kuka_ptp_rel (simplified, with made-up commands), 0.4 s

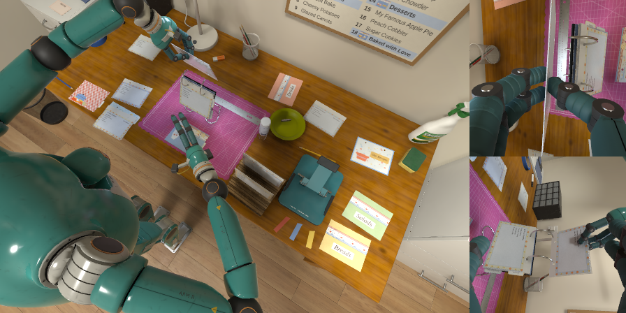R joints 23 80 -33 131 -24 10 100, 394 -127 284, 44 88 -15, 17 8 98, 120, tips 0 -69 145, 12 68 146, -12 68 146. L joints 88 30 -42 69 67 -88 47, 624 18 335, 36 -28 -89, -93 0 -38, 0, tips 0 7 145, 12 -6 146, -12 -6 146. Torso joints 484. Base. Camera 218 -458 948, 28 20 -94, 55 -83 -1

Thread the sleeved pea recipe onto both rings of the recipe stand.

R: GRIP(120.4)
L: PTP_REL {A1 -0.23, A2 0.30, A3 -0.01, A4 0.65, A5 0.51, A6 -0.27, A7 0.45}
